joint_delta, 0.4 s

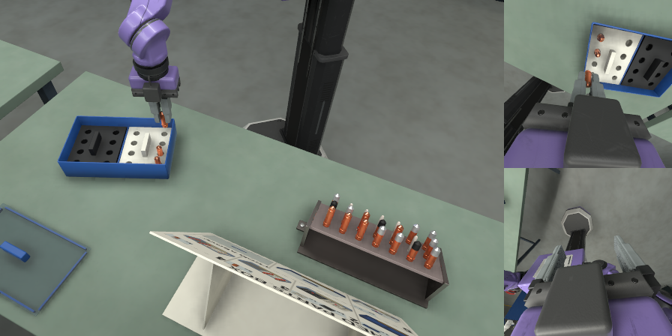R joints 170 41 55 88 34 -159 112, 353 -235 1441, 0 0 -100, 0 -100 0, 94. L joints 125 -12 -38 98 66 -57 34, 492 413 982, -1 2 -100, 96 -29 -1, 13. Torso joints 833. Base. Camera 487 1060 1587, -20 -58 -79, -96 28 4

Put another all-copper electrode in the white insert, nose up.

R500501500501499501500500 L457508513455516499525487 B500500500
